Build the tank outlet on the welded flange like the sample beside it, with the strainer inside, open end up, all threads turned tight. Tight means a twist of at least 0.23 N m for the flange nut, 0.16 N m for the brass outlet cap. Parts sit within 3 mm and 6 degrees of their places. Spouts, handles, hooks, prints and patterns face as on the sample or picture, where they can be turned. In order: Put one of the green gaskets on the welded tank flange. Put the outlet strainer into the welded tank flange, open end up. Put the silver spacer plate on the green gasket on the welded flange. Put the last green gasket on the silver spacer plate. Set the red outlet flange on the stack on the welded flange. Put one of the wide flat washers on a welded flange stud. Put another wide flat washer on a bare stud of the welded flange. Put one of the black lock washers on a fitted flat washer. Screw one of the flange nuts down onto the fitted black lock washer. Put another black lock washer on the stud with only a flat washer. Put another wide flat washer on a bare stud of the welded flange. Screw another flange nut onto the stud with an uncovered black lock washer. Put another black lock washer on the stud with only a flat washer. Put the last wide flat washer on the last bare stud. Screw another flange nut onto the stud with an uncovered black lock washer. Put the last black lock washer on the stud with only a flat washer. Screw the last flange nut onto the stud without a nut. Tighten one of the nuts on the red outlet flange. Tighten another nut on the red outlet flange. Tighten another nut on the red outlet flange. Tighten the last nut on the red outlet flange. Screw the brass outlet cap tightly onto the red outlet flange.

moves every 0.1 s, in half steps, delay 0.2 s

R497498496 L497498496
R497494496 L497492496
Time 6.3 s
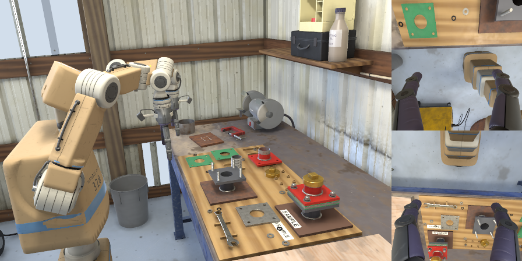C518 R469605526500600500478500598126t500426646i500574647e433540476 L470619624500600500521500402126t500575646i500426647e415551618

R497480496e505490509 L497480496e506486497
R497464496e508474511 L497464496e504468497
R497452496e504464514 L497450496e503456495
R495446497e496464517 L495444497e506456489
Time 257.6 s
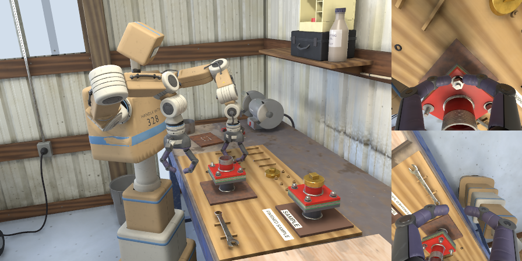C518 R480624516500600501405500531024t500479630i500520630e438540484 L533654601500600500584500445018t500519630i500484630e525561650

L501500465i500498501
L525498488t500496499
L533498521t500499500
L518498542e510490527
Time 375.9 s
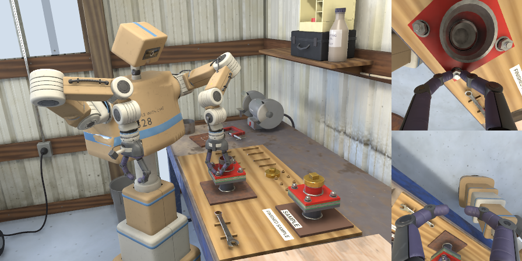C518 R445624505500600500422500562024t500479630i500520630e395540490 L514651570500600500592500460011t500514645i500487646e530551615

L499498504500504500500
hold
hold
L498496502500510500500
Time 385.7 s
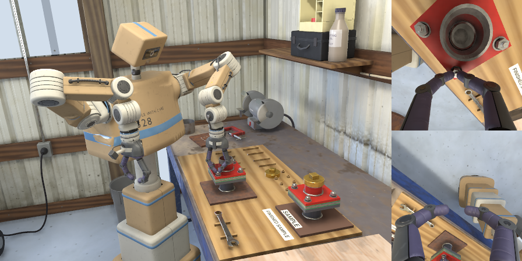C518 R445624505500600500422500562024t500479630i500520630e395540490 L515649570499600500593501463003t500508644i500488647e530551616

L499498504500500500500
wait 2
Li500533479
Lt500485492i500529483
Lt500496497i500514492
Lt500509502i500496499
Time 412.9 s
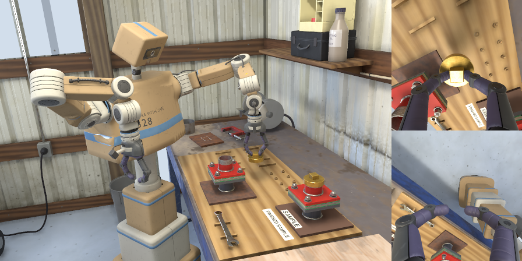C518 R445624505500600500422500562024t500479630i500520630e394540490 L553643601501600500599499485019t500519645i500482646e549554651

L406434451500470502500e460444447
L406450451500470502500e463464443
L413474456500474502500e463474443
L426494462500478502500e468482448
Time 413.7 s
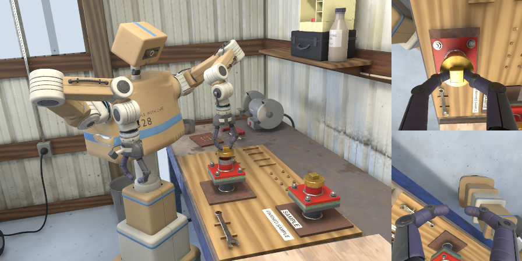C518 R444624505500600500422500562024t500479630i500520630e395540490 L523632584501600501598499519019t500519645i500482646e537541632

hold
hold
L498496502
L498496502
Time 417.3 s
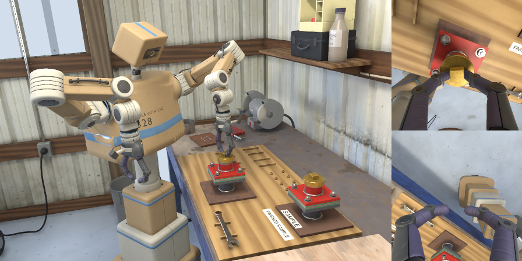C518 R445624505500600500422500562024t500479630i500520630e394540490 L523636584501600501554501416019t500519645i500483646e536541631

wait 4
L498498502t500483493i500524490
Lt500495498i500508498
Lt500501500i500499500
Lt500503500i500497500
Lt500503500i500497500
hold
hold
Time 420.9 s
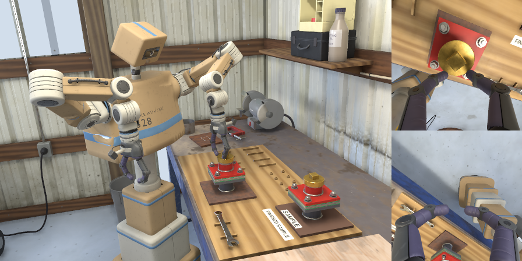C518 R444625504501600501422500562024t500479630i500520630e395540490 L520636580501600501554501416031t500524646i500476647e535541628

L490498544
L441498499
L425498460
L449498443
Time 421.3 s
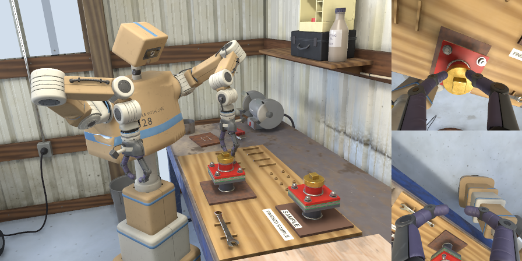C518 R445624505500600500422500562024t500479630i500520630e394540490 L525637589501600501554500416031t500524646i500476647e537540634

L500498460t500495499
L553498504
L573500546
L543500558t500501500e526494551
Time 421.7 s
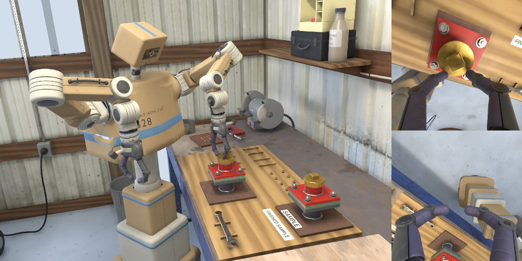C518 R444624504501600500422500562024t500479630i500520630e394540490 L520637580501600501554501416031t500524646i500476647e535542628

L492498544e508490527
L441498499i500502499e485494478
L424498463i500501500e469500444
L443498456t500496499
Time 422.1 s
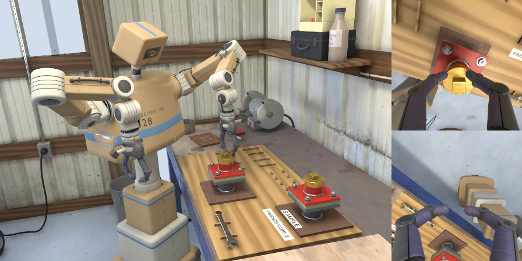C518 R445624505500600500422500562024t500479630i500520630e394540490 L526637589501600501554500416033t500525646i500476647e537540634

L488498475t500494499i500499500
L525498502t500498500
L540498522
L527498520
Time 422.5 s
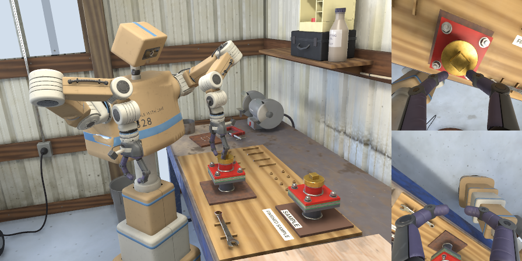C518 R444625505501600501422500562024t500479630i500520630e395540490 L518637582501600501554501416031t500525646i500476647e535541628

hold
L499498504t500499499
hold
Lt500504499i500495500
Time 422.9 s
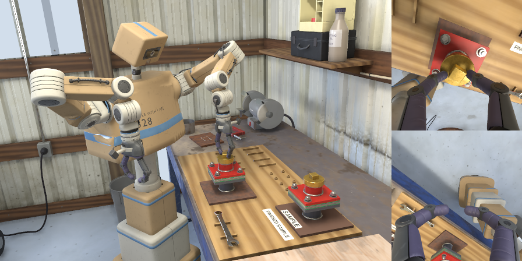C518 R445624505500600500422500562024t500479630i500520630e394540490 L523637584500600501554500416033t500525647i500476647e536541631

Lt500505499
Lt500505500i500496500
Lt500502500
L500496502500490500500
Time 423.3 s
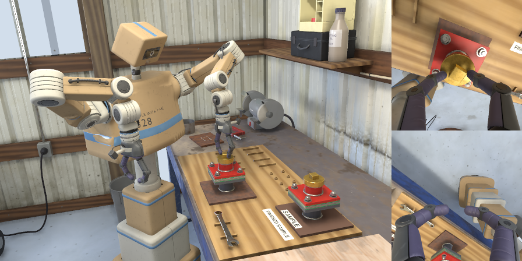C518 R445624505500600500422500562024t500479630i500520630e394540490 L523637585501600501554501416040t500529645i500472647e536541631

L500496502500456500500
L498498502498422500500
L498498502498404500500
L499498504500402500500e506512499
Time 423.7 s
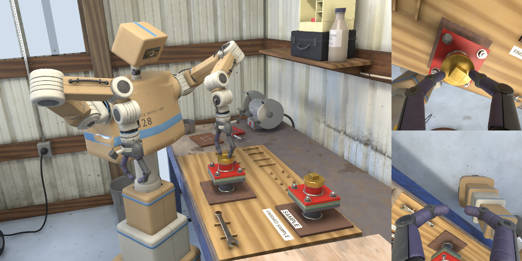C518 R445624505500600500422500562024t500479630i500520630e394540490 L523637584500600501571500430042t500530646i500471647e537542631

L501498504500402500500
L498498502500402500500
L501498504500404500500
L501498504500404500500e506512499
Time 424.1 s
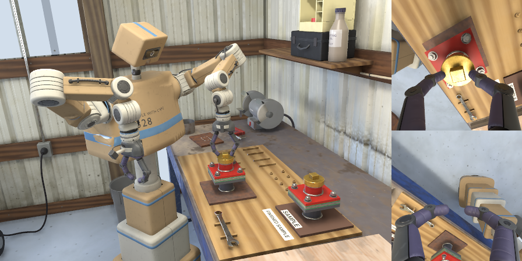C518 R445624505500600500422500562024t500479630i500520630e394540490 L523637585500600501600500494042t500530646i500471647e539545631

L499498504500402500500
L498498502500402500500
L498498502500402500500e498498498
L501498504500402500500
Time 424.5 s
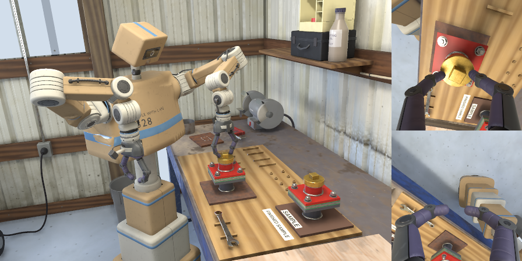C518 R445624505500600500422500562024t500479630i500520630e394540490 L523637585500600501579500562042t500530646i500471647e541548632

L499498504500402500500e502502502
L499498504500414500500
L498498502500448500500
L500498502498480500500
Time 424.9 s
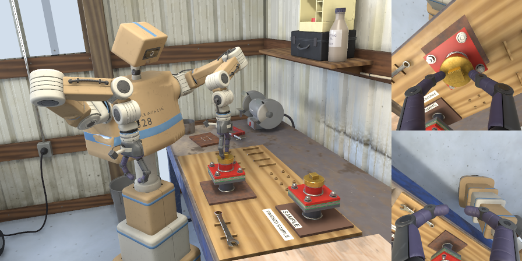C518 R445624505500600500422500562024t500479630i500520630e394540490 L523637585499600500520500598042t500530646i500471647e541548632

hold
hold
Lt500496500i500505500
hold
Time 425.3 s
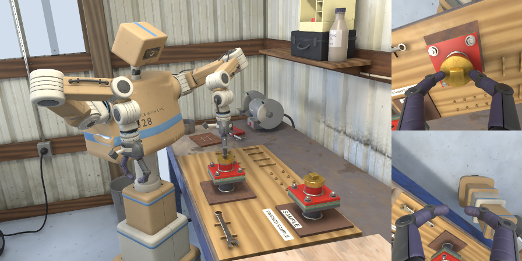C518 R445624505500600500422500562024t500479630i500520630e394540490 L523637584499600500504501600042t500530646i500471647e541548632

Lt500496500i500505500
Lt500496500i500505500
Lt500496500i500505500
Lt500496500i500505500
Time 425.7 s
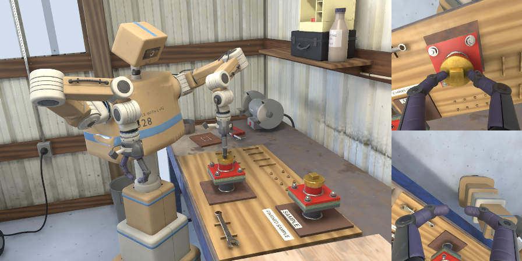C518 R445624505500600500422500562024t500479630i500520630e394540490 L523637584499600500504500600034t500526646i500476647e541548632

Lt500496500i500505500
Lt500496500i500505500
Lt500496501i500500499
L499498504t500500501i500503499
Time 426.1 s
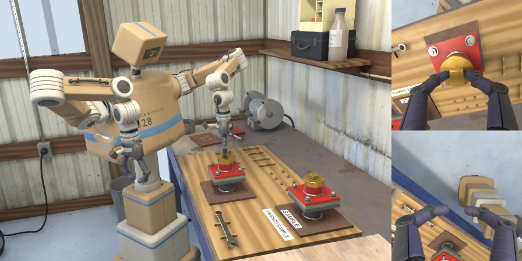C518 R445624505500600500422500562024t500479630i500520630e394540490 L523637584499600500504501600024t500521646i500480647e541548632

Lt500491497i500517494
Lt500482491i500530486
Lt500476488i500536481
hold
Li500536481
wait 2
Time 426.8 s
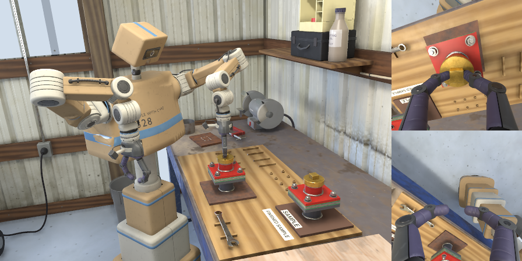C518 R445624505500600500422500562024t500479630i500520630e394540490 L523637584499600499504501600019t500518645i500482646e541548632

L499496504500506500500
L499498504500534500500
L499498504500560500500
L499498504500574500500
L499500504500576500500
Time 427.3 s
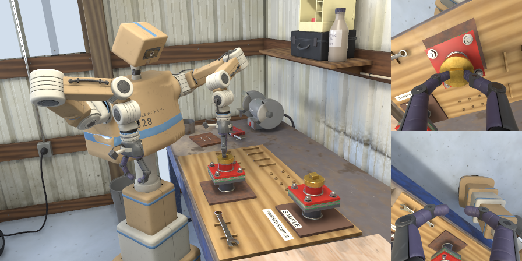C518 R445624505500600500422500562024t500479630i500520630e394540490 L523637585499600500527501596019t500518645i500482646e541548632

L499500504500576500500
L499500504500576500500
L499500504500574500500
L499500504500576500500
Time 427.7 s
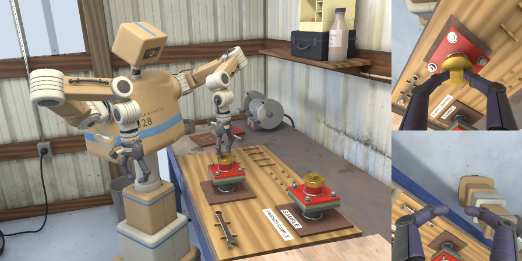C518 R445624505500600500422500562024t500479630i500520630e394540490 L523637585499600500573501568019t500518645i500483646e540547632

L501500504500576500500
L501498504500574500500
L501500504500574498500
L501500504500576498500
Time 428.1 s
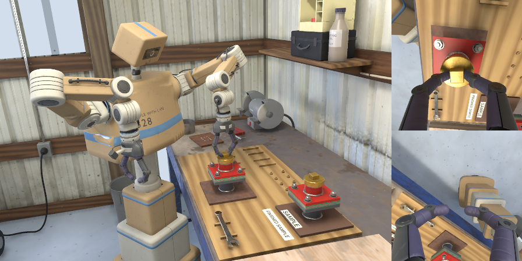C518 R445624505500600500422500562024t500479630i500520630e394540490 L523637585499600501598501519019t500519645i500483646e539545632

L501498504500574500500
L501498504500574500500
L501500504500576500500
L501500504500576500500
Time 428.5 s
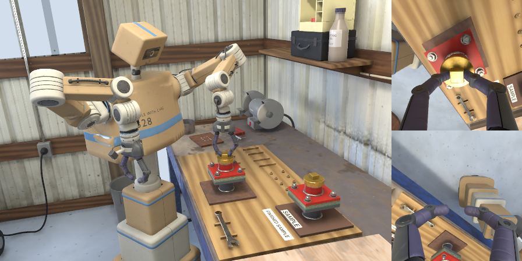C518 R445624505500600500422500562024t500479630i500520630e394540490 L523637585500600501593501464019t500519645i500483646e538544632

L498500502500574500500
L498498502500576500500
L499498504498574500500t500476489i500534482
L498500502498574500500
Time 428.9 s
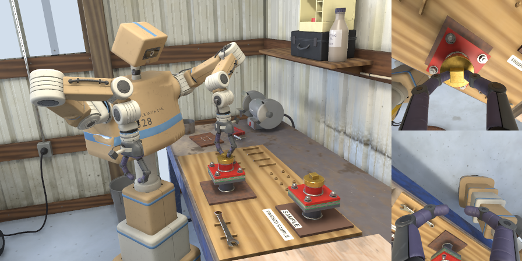C518 R445624505500600500422500562024t500479630i500520630e394540490 L524637585500600501560501420019t500519645i500483646e537542631

L498500502500576500500
L498498502500576500500
L498498502500576500500
L498498502500574500500
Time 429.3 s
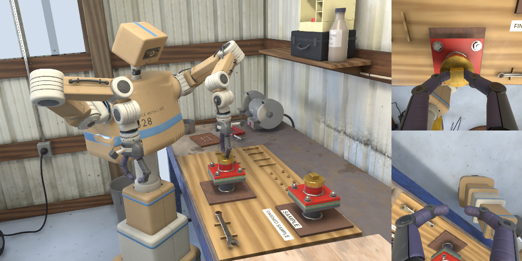C518 R445624505500600500422500562024t500479630i500520630e394540490 L524637585501600501509501400019t500519645i500483646e536540631

L498500502498574500500
L498500502498576500500
L499500504500576500500
L498498502500576500500
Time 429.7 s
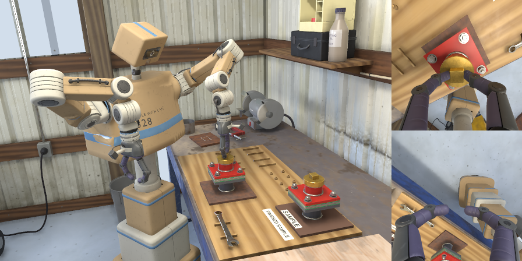C518 R445624505500600500422500562024t500479630i500520630e394540490 L524638584501600500455500411019t500519645i500483646e535539631

L498498502500576500500
L497500505500576500500
L497500505500576500500
L499500504500574500500
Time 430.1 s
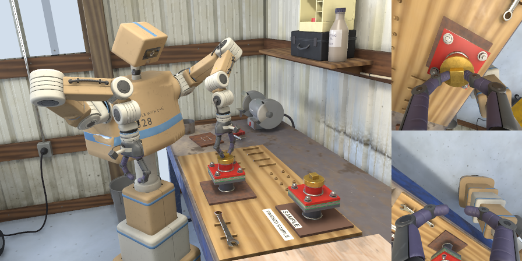C518 R445624505500600500422500562024t500479630i500520630e394540490 L523638584501600500414501448019t500518645i500483646e534537630

L497500505500576500500
L499498504500484500500
hold
hold
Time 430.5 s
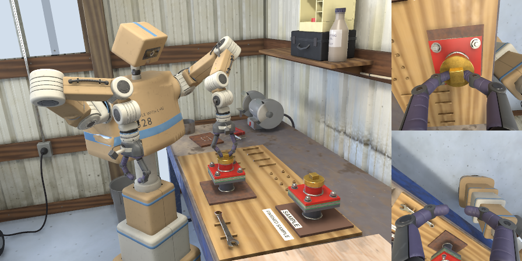C518 R445624505500600500422500562024t500479630i500520630e394540490 L523638584501600500403501475019t500518645i500483646e533536630

hold
hold
L501498504500506500500
L499498504500516500500
L499498504500520500500
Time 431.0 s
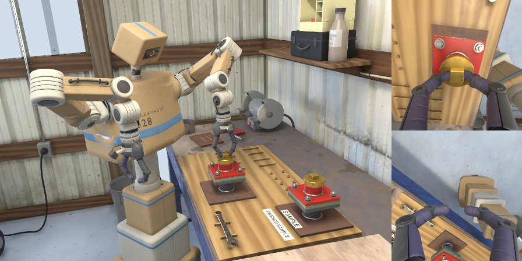C518 R445624505500600500422500562024t500479630i500520630e394540490 L523638584501600500405501468019t500519645i500483646e533537630

L499498504500520500500
L499498504498520500500
L499498504498520500500
L499498504500514500500
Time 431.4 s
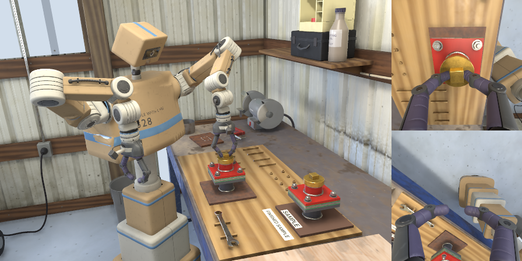C518 R445624505500600500422500562024t500479630i500520630e394540490 L523638584501600500402501482019t500518645i500483646e533536630

L499498504500494500500
hold
hold
hold
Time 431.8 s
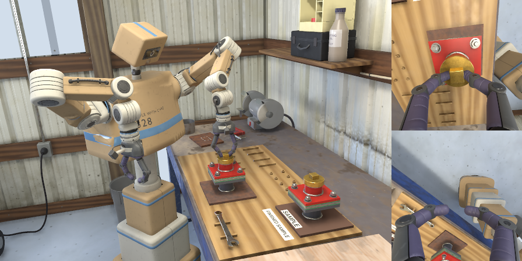C518 R445624505500600500422500562024t500479630i500520630e394540490 L523638584501600499401501484019t500518645i500483646e533536631

hold
L499498504500510500500
L499498504500520500500
L499498504500524500500
L499498504500524500500
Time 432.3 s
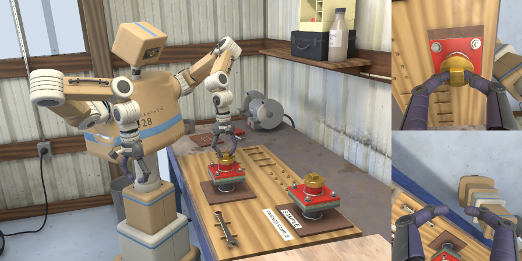C518 R445624505500600500422500562024t500479630i500520630e394540490 L523638584501600499401501488019t500518645i500483646e533536631

L499498504500498500500
hold
hold
hold
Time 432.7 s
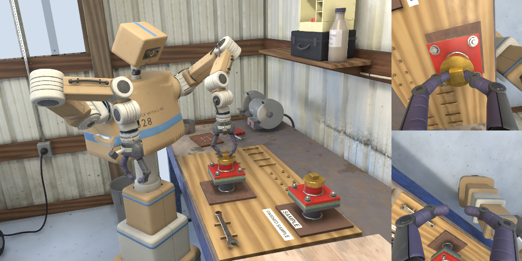C518 R445624505500600500422500562024t500479630i500520630e394540490 L523638584501600499400501493019t500519645i500482646e533536630

hold
Lt500480491i500528487
Lt500492497i500511496
Lt500501500i500499500
Lt500503500i500497500
Lt500505500i500496500
L500498502t500516500i500484500
Lt500527500i500472499
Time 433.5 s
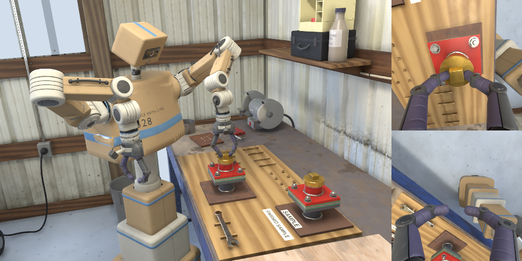C518 R445624505500600500422500562024t500479630i500520630e394540490 L523638584501600500400501493025t500521646i500479647e533536630

Li500475500
Lt500514500i500484500
hold
hold
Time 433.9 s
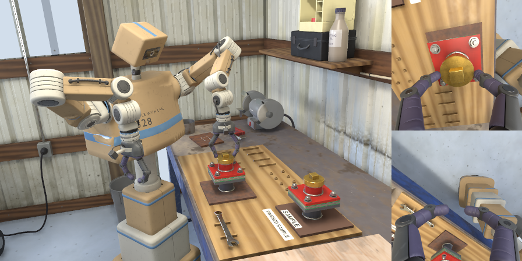C518 R445624505500600500422500562024t500479630i500520630e394540490 L523638584501600499400501493074t500546646i500455647e533536630

hold
L501496504
L501480508500498500500
L502464514500492500500
L506464525500464500500
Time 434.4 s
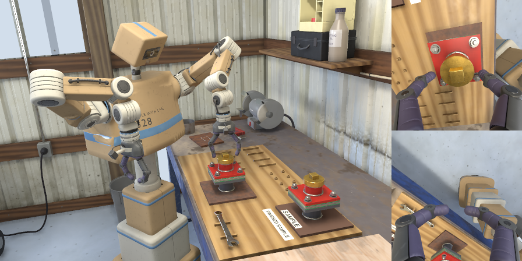C518 R445624505500600500422500562024t500479630i500520630e394540490 L524636584501600500400501493079t500548646i500452647e533535631

L511474535500432500500
L517482544500412500500
L520484552500406500500e519498548
L520488556500408500500e517498550
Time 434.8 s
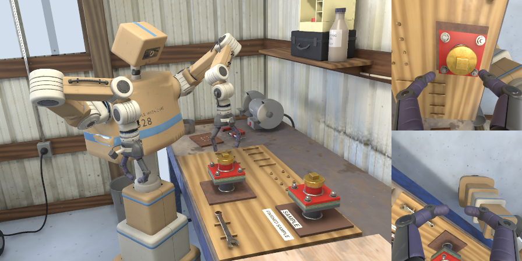C518 R445624505500600500422500562024t500479630i500520630e394540490 L526630591501600500413501451079t500548646i500452647e535533639

L521488560500404502500e518502554
L521488560500404502500
L521488558500406500500
L521490558502406500500
